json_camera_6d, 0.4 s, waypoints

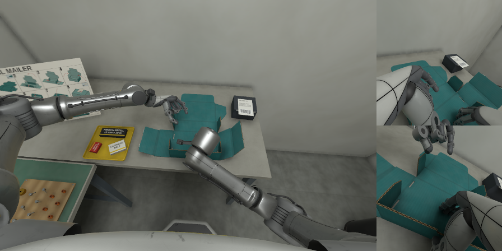R 34 124 753, -14 73 67, 19 -64 74, 71, tips 15 24 123, 25 113 135, 7 110 134, -11 113 131. L -30 -40 742, 60 76 24, -49 59 -64, 42, tips 12 -11 130, 16 -91 132, 7 -47 80, -11 -44 71. Base. Head 3 53. Camera 710, 0 -60 -80
{"right": {"position": [0.034, 0.124, 0.753], "rotation": [-0.972, -0.229, 0.045, 0.186, -0.645, 0.741], "gripper": 0.071, "thumb": [0.015, 0.024, 0.123], "index": [0.025, 0.113, 0.135], "middle": [0.007, 0.110, 0.134], "ring": [-0.011, 0.113, 0.131]}, "left": {"position": [-0.030, -0.040, 0.742], "rotation": [0.631, -0.267, -0.729, -0.493, 0.587, -0.642], "gripper": 0.042, "thumb": [0.012, -0.011, 0.130], "index": [0.016, -0.091, 0.132], "middle": [0.007, -0.047, 0.080], "ring": [-0.011, -0.044, 0.071]}, "base": [0.000, 0.000, 0.000], "head": [0.058, 0.931]}

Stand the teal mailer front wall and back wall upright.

{"right": {"position": [0.033, 0.133, 0.760], "rotation": [-0.973, -0.229, 0.038, 0.174, -0.609, 0.774], "gripper": 0.070, "thumb": [0.015, 0.026, 0.121], "index": [0.025, 0.113, 0.135], "middle": [0.008, 0.113, 0.136], "ring": [-0.011, 0.113, 0.131]}, "left": {"position": [-0.086, -0.057, 0.773], "rotation": [0.703, -0.378, -0.602, -0.313, 0.596, -0.740], "gripper": 0.043, "thumb": [0.012, -0.010, 0.130], "index": [0.016, -0.091, 0.132], "middle": [0.007, -0.047, 0.080], "ring": [-0.011, -0.043, 0.071]}, "base": [0.000, 0.000, 0.000], "head": [0.060, 0.931]}
